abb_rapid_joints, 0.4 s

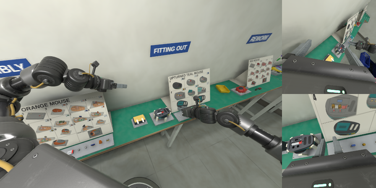R joints 64 34 -78 96 -32 -28 -96, 655 -95 99, 60 50 -62, 64 -77 0, 25. L joints 72 76 -51 141 -59 -22 -43, 503 310 321, 77 -37 -52, -31 -93 21, 110. Torso joints 718. Base. Camera 129 29 642, 70 26 -66, 35 -94 0
T_ROB_R: MoveAbsJ [63.8,34.3,-78.0,96.2,-31.9,-28.4,-96.2], vmax, fine, tool0;
T_ROB_R: g_MoveTo 25.0;
T_ROB_L: MoveAbsJ [71.8,75.7,-51.1,141.1,-59.1,-21.7,-43.4], vmax, fine, tool0;
T_ROB_L: g_MoveTo 110.0;
Set_torso [718.3];
Set_base [0.0,0.0,0.0];

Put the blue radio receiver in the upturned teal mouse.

T_ROB_R: MoveAbsJ [62.5,38.4,-77.8,84.9,-27.9,-14.9,-104.7], vmax, fine, tool0;
Set_base [-0.2,0.0,0.0];
